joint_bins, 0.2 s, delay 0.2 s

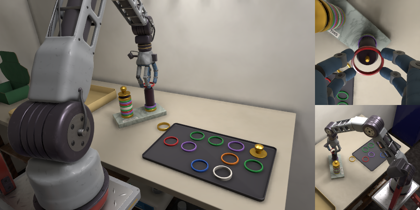R joints -15 35 91 0 53 9, 865 158 164, 0 0 -100, 99 11 0, 43, tips 19 -29 147, 18 30 147, -18 29 146, -18 -29 146. Torso joints 406. Base. Camera 60 -411 524, 75 49 -44, 52 -85 -7

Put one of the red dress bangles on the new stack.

128 137 131 128 116 128 56 128 128 128 128 128 128 128 128 128 128 128 128 128 128 128 128
